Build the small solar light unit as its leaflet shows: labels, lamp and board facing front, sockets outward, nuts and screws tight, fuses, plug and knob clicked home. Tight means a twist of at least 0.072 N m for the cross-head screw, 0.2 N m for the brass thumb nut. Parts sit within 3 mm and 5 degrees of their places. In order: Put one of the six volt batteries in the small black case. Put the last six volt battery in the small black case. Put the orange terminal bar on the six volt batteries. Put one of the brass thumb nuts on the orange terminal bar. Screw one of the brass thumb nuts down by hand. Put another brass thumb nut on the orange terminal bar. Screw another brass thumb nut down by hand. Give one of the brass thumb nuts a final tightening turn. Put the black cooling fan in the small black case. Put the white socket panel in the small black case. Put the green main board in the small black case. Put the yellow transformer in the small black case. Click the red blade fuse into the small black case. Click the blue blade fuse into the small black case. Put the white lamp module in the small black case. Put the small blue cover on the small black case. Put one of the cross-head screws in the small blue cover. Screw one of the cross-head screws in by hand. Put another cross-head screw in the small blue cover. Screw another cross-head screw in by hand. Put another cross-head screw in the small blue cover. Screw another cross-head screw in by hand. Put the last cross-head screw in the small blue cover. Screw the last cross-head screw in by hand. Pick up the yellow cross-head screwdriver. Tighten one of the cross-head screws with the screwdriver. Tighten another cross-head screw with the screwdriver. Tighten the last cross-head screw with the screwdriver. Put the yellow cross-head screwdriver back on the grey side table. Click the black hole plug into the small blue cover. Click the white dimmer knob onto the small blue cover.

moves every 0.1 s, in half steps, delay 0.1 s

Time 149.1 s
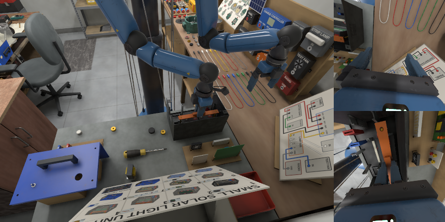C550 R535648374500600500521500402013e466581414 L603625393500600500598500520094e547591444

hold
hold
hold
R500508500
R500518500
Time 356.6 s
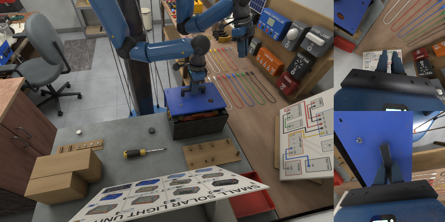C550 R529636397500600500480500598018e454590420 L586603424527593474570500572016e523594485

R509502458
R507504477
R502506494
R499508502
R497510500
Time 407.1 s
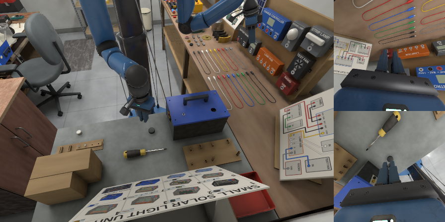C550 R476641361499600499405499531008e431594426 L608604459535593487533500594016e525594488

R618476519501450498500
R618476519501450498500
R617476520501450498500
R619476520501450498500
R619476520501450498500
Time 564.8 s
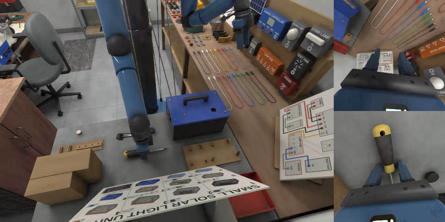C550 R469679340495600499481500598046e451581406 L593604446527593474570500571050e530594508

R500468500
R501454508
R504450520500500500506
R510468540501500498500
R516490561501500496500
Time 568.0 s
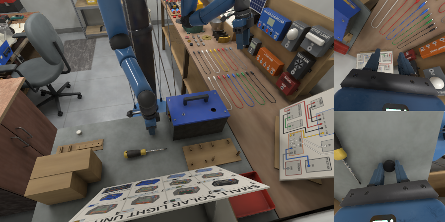C550 R477678370500600500480500598032e443593437 L593604446527593474570500571050e530594508

hold
hold
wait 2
R500482500
R500458500
R502428501
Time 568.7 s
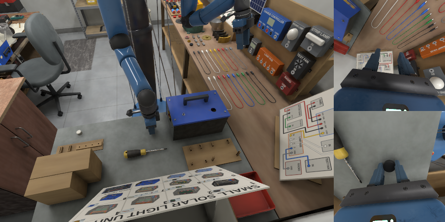C550 R477675370500600500480500598032e443593438 L593604446527593474570500571050e530594508

R507402501
R519392503
R534394503
R556402503
R574412505
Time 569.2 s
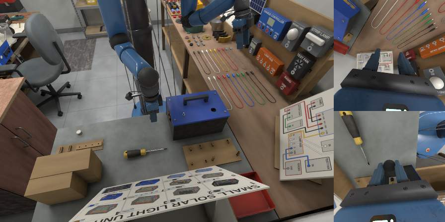C550 R483648370500600499480501598032e442593441 L593604446527593474570500571050e530594508

R590428508
R602440510
R607452510
R610460510
R612464511
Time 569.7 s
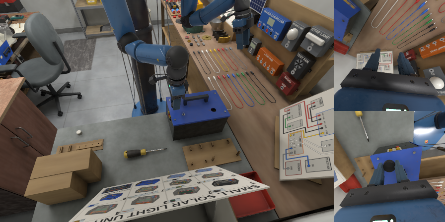C550 R509631373500600500480500598032e454590431 L593604446527593474570500571050e530594508

R612466514
R613474512
R612486511
R600510509
R583534508
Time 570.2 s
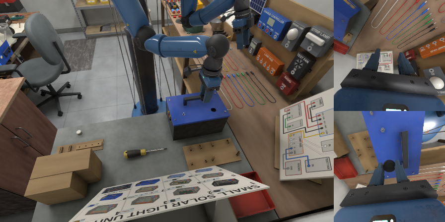C550 R541624376500600500480500598032e475580422 L593604446527593474570500571050e530594508

R556554505
R531566503
R514554502
R503534500
R498516499
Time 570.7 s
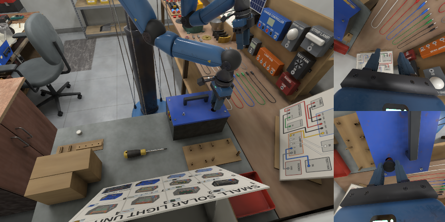C550 R552638377500600500480500598032e485574420 L593604446527593474570500571050e530594508

R498506499500500500500
hold
hold
hold
R497506500
R496512499500502500500
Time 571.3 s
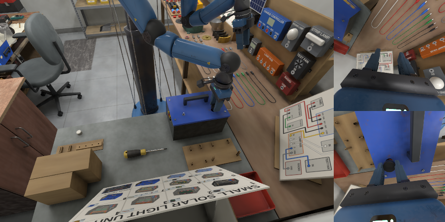C550 R552640377500600500480500598032e485573420 L593604446527593474570500571050e530594508

R497512500
R499510502
R500512500
R500514500
R500514500
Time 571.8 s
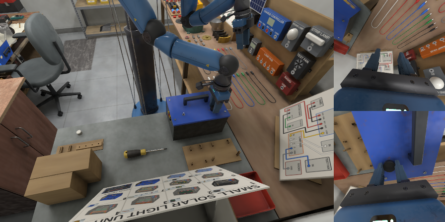C550 R552643377500600500481500598032e485573420 L593604446527593474570500571050e530594508

R497516500
R497516500
hold
hold
R498506499
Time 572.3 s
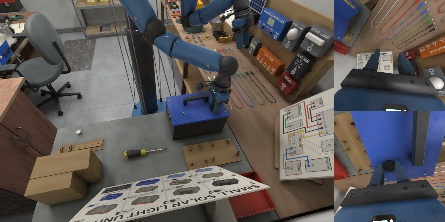C550 R552644377500600500481500598032e485573419 L593604446527593474570500571050e530594508

R497498500
R498496499
R498492499
hold
hold
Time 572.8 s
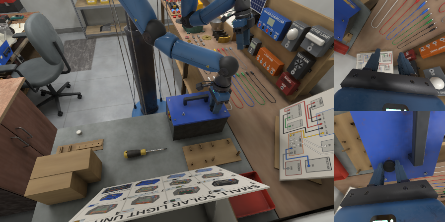C550 R552644377500600500481500598032e485574420 L593604446527593474570500571050e530594508

R498496499
R498498499500500500512
R498500499
hold
hold
hold
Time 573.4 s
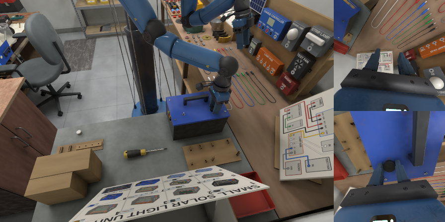C550 R552644377500600500481500598041e485573419 L593604446527593474570500571050e530594508

hold
R500496500
R499482502
R497464500
R490440499500502500500
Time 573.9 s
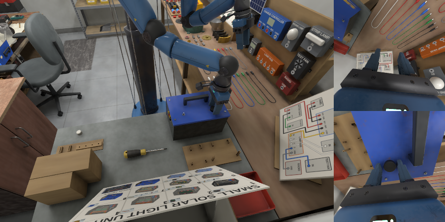C550 R551642377500600500481500598044e485574420 L593604446527593474570500571050e530594508

R480422499500506500497
R459426499499512502500
R436440498500516503500
R410468494502522501500
R393494493502528501500
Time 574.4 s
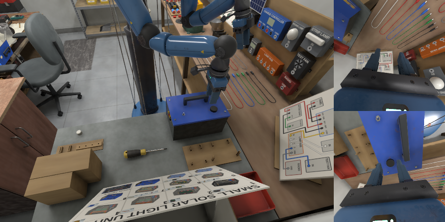C550 R545626376500600499487501599041e478579422 L593604446527593474570500571050e530594508

R387516493502530501500
R387532493500530500500
R386538495500530500500
R387538493500530503500
R390538493500528503500
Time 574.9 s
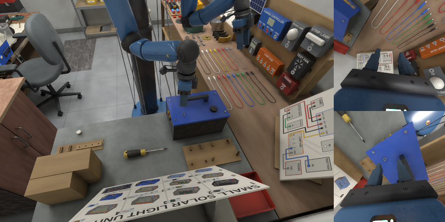C550 R512629375501600500517500599041e457589430 L593604446527593474570500571050e530594508

R390538493500528500500
R389538495500530500500
R389538495499530502500
R389538495500530503500
R390538493500528503500
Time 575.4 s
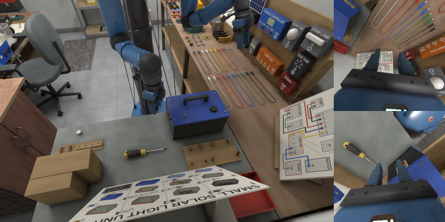C550 R481639373501600500544500590041e442593442 L593604446527593474570500571050e530594508

R390538493499528502500
R390538493500530500500
R390538493500530500500
R389538492499528502500
R389538492500528503500
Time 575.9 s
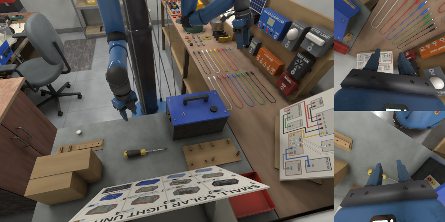C550 R450650371501600500568499574041e436594450 L593604446527593474570500571050e530594508

R389538492500530503500
R389538492499530502500
R390538493499528502500
R389536492500528503500
R389536492500528503500
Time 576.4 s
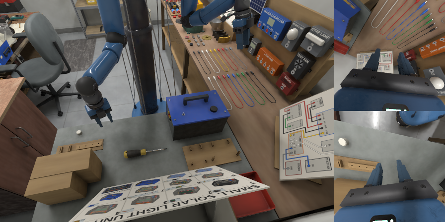C550 R420661370501600500586499552041e436594447 L593604446527593474570500571050e530594508

R390536490500530503500
R393536490500528503500
R404530492500524503500
R421524494499520502500
R447516494499514502500
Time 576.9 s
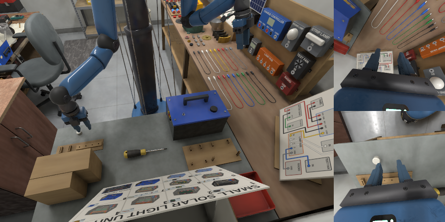C550 R391671368501600501596499527041e428592436 L593604446527593474570500571050e530594508

R469508497500508503500
R486502498
hold
R500500500500500500500
hold
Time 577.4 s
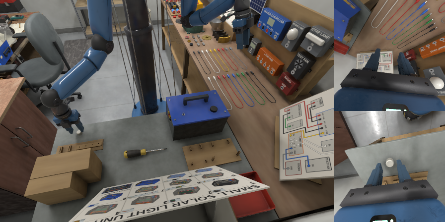C550 R382673367500600500598500520041e424591432 L593604446527593474570500571050e530594508

hold
R502512501
R503524503
R502526501
R500522500
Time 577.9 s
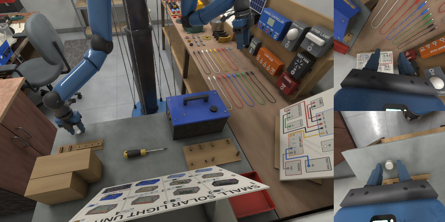C550 R383677368500600500598500520041e423591431 L593604446527593474570500571050e530594508

hold
R500502500
R500500500500500500460
hold
hold
hold
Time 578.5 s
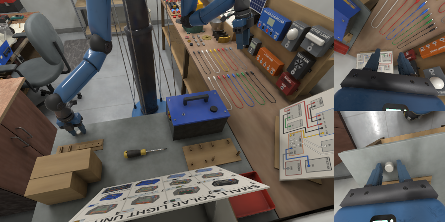C550 R383679368500600500598500520041e423591430 L593604446527593474570500571050e530594508

hold
hold
hold
hold
R500480500
R500456500
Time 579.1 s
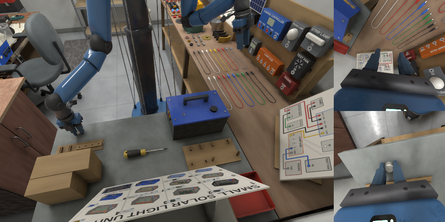C550 R383679368500600500598500520023e423591430 L593604446527593474570500571050e530594508

R500426500
R503402503
R514388502
R531388500
R557404501
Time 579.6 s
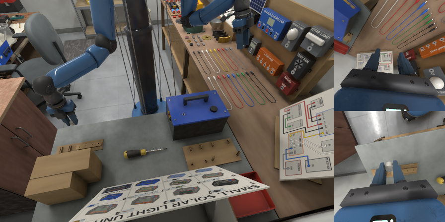C550 R385654368500600500598501520023e427592435 L593604446527593474570500571050e530594508

R582422502
R601448502
R614470502
R618488503
R621498503
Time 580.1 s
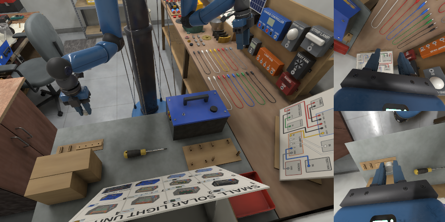C550 R410638368499600500598501520023e433594442 L593604446527593474570500571050e530594508

R621500503
R621502503
R622502502
R622500502
R621500503
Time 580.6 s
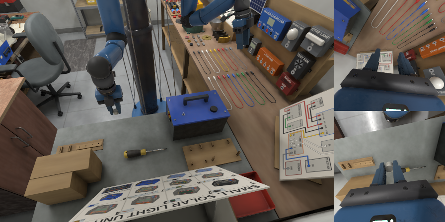C550 R444638369499600500598501520023e437594447 L593604446527593474570500571050e530594508

R621502503
R622500502
R622500502
R622500502498502499500
R622500502
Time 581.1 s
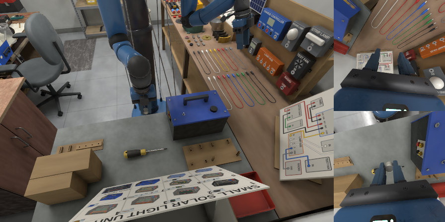C550 R477638369499600500598501520023e441593440 L593604446527593474570500571050e530594508

R622500502
R621500503
R608500503
R590500503
R564500502
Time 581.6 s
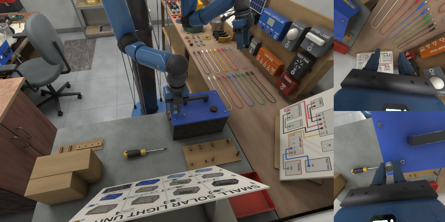C550 R508638370499600500598501519023e455590430 L593604446527593474570500571050e530594508

R538500501
R516500500
hold
R500500500
hold
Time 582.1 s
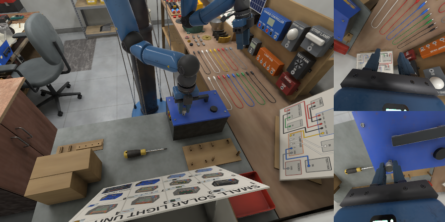C550 R516638370500600500598500519023e460587427 L593604446527593474570500571050e530594508

hold
R500506503
R502512504501500498500
R502514504
R499514502
R500516500
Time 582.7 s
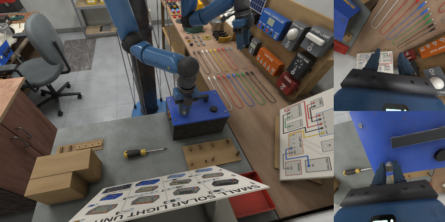C550 R516640370500600500598500519023e460588427 L593604446527593474570500571050e530594508

R500518500
R499516502
R499514502
R499514502
hold
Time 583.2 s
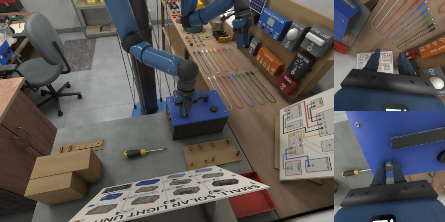C550 R516643370500600500598500519023e460588427 L593604446527593474570500571050e530594508

hold
hold
R499506502
R499500502
R499496502
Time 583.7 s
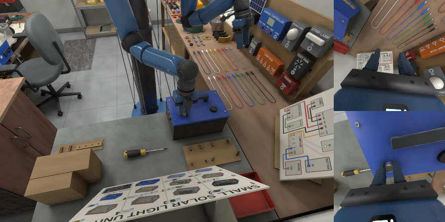C550 R516643370500600500598500519023e460588427 L593604446527593474570500571050e530594508

R499494502 L500498500
hold
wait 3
R499496502
R499498502500500500511
R499500502
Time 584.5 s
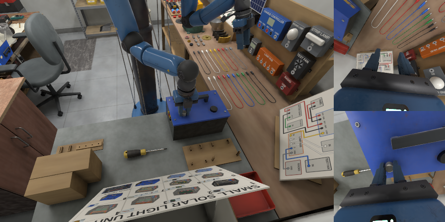C550 R516643370500600500598500519023e460588427 L593604446527593474570500571050e530594508

hold
hold
R500496500
R500484500
R500466500
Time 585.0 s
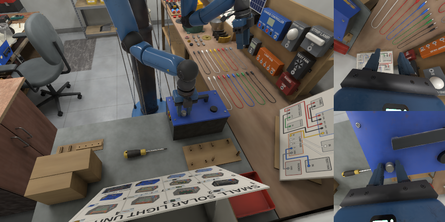C550 R516643370500600500598500519034e460588427 L593604446527593474570500571050e530594508

R501436498498500499500
R505412497497500497500
R508406494495500496500
R512412489494500492500
R520434480488500487500
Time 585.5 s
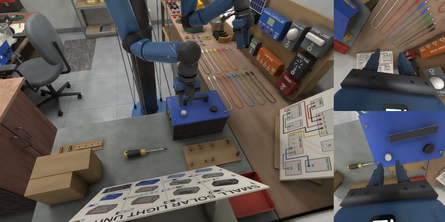C550 R517624369503600497598498519034e461587426 L593604446527593474570500571050e530594508

R524460475485500484526
R520478480488500487500
R513486485491500492500
R506494492494500495500
hold
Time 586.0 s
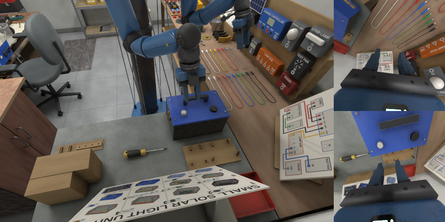C550 R522613364514598486597489520034e462586425 L593604446527593474570500571050e530594508

hold
hold
hold
hold
hold
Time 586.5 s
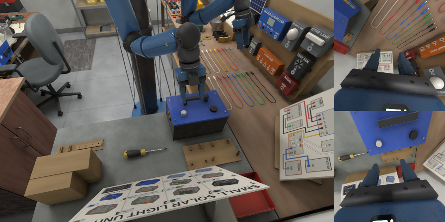C550 R522613364515598485597488520060e462587425 L593604446527593474570500571050e530594508

hold
hold
hold
R500498500
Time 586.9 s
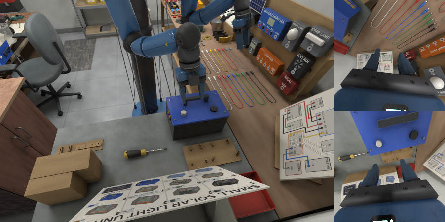C550 R522613364515598485597488520060e462587425 L593604446527593474570500571050e530594508

done
